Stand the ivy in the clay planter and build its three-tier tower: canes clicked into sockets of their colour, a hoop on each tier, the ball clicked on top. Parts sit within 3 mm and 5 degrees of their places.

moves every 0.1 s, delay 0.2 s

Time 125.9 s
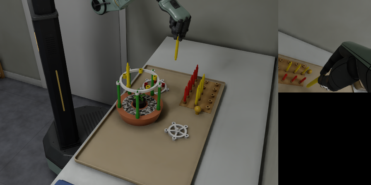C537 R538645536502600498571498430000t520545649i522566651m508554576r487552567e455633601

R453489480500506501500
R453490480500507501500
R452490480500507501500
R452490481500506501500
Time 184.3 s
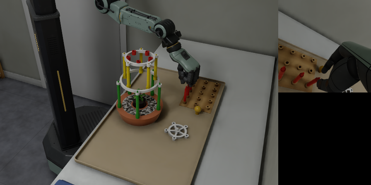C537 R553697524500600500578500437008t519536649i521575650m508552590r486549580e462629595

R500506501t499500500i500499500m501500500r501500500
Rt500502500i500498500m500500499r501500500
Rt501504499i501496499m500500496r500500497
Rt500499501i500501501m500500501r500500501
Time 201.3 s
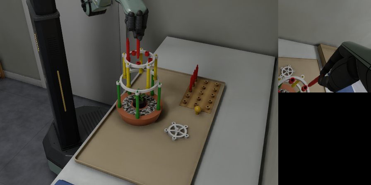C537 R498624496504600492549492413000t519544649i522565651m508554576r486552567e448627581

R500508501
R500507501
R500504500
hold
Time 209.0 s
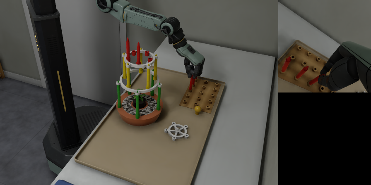C537 R563702547500600500587500450000t519545649i522567650m508552587r486548577e462631603

R500487500m500500496r500501497
R500484500m500500496r500501497
R500482500
R500488500m500500497r500501497
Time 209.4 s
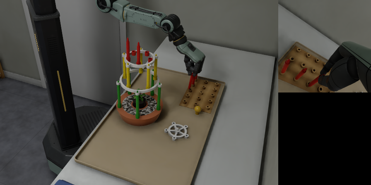C537 R563698547500600500587500450000t519546649i522567651m508552582r486549573e462631604

Rm500500497r500501497
R500500500
Rt502508498m500501498r500501498
R500497499
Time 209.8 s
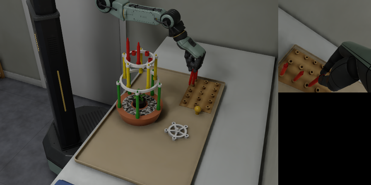C537 R563693547500600500587500450000t519546649i522567651m508553578r486550569e461631604

R498485497500502500500
R495471493500504499500
R489462484500505499500
R483459476499505500500
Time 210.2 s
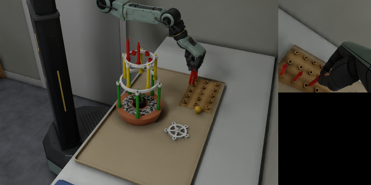C537 R562690547500600500586500449000t519546649i522567651m508554576r486551567e461631604

R480460471499506499500
R479462468500506499500
R478464467500506500500
R478463467499506500500
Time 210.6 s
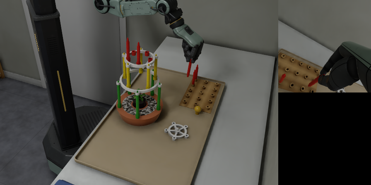C537 R556672537502600499581497442000t519546649i522567651m508554576r486551567e459632601

R478464468499505500500
R478464468499505500500
R478463469500506499500
R477463470500506499500
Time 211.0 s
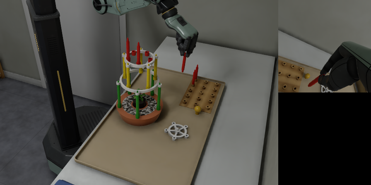C537 R546656522503600498576496435000t519546649i522567651m508554576r486551567e459629595

R474463472499506500500
R471463475499506500500
R468464480499506499500
R464465486499506499500
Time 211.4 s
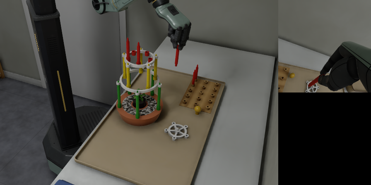C537 R536639509505600497570494428000t519546649i522567651m508554576r486551567e460626586

R460468493500507500500
R460475498500507500500
R469491500499506500500
R480506501500504500500t503508497r500501500
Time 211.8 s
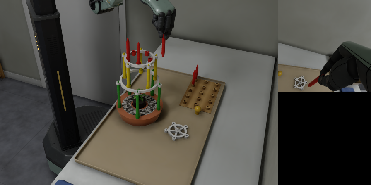C537 R520624502506600495562492422000t519546649i522567651m508554576r486551567e457624580

R491507501500502500500
R498503500500501500500
hold
hold
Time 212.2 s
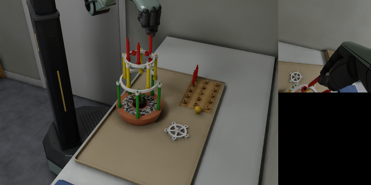C537 R510623502507600494557491418000t520546648i522567651m508554576r486552567e452626582

R500505503
R501510505499500500500
R501511504
R500510502
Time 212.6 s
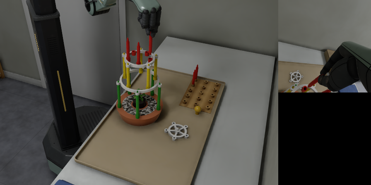C537 R510624502507600494556491418000t520546648i522567651m508554576r486552567e452627583

R500509501
R500507500
R500504500
hold
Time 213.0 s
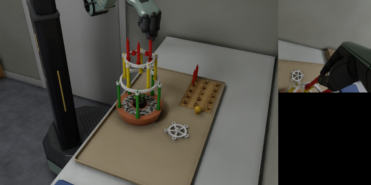C537 R510629503507600493556491418000t520546648i522567651m508554576r486552567e450629586

hold
R500505500t503510498i502490497
R500510500t503515496i503485495r500499501
R500511500t503516495i503485494
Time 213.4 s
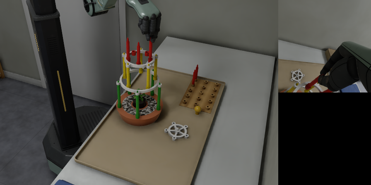C537 R510630503507600493556490418000t520546648i522567651m508554576r486552567e450629586

R499512500500500500500i502484494
R500515500r500500499
R500518500t501514495
hold
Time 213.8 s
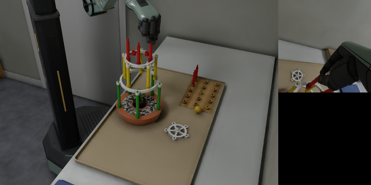C537 R510632503507599492556489418000t520547648i523567651m508554576r486551568e449630588

R501517499
R501512499t501510497i502487496r500500501
R500506499t501505499i501493498m500500502r500500502
R501501499m500499504r500499504
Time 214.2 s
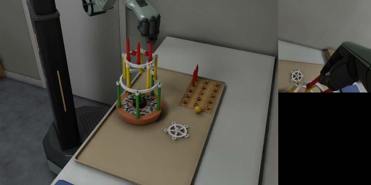C537 R510632503508599491556488418000t519548648i522567651m508554576r486551567e449630589

R501497499t501507498i501492497m500499505r500499504
R500497500t502509498i502491497
R499497500t502510497i502490497m500500501
Rt502511496i502489496m500500499r500500499
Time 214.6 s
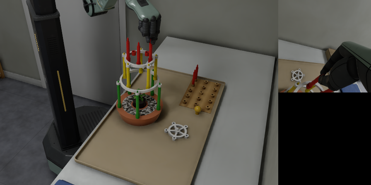C537 R510631503507600493556490418000t519546649i522567651m508553580r486550571e449630587

Rt501512496i501488496
Ri502487496m500501498
R501500500t502514495i502486495m500501498r500501498
R501500500
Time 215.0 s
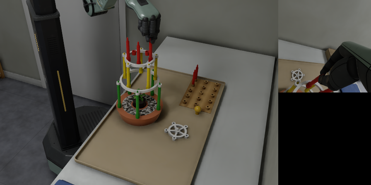C537 R510631503507600493556490418000t519547648i522567650m508553580r486550571e449630587

R501500500t502516494i502485494m500500498r500501498
hold
hold
R500501500t502511496i502488496m500500499
